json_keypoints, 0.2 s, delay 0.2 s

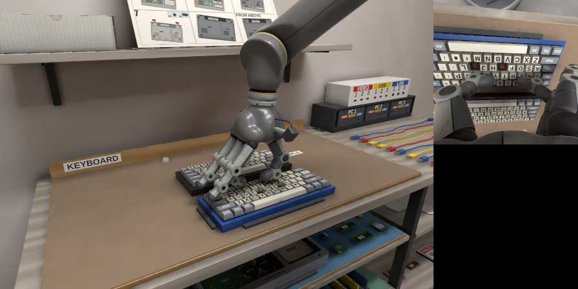R 504 -124 56, 3 8 -100, 37 92 9, 42, tips 0 -34 158, 30 119 162, 0 31 160, -30 116 164. Base. Camera 203 349 352, 61 -71 -35, -76 -65 -2
{"arm": {"points": [500.2, -133.7, 175.2, 492.4, -152.8, 53.0, 515.5, -95.4, 58.3], "thumb": [0.0, -34.4, 158.1], "index": [30.3, 119.3, 161.7], "middle": [0.0, 31.0, 160.0], "ring": [-30.3, 116.2, 164.3]}, "base": [0.0, 0.0, 0.000]}

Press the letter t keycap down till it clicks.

{"arm": {"points": [509.6, -113.0, 189.6, 498.6, -139.0, 65.4, 530.3, -60.1, 75.6], "thumb": [0.0, -48.1, 174.5], "index": [30.3, 121.2, 159.6], "middle": [0.0, 41.7, 174.0], "ring": [-30.3, 121.3, 159.5]}}
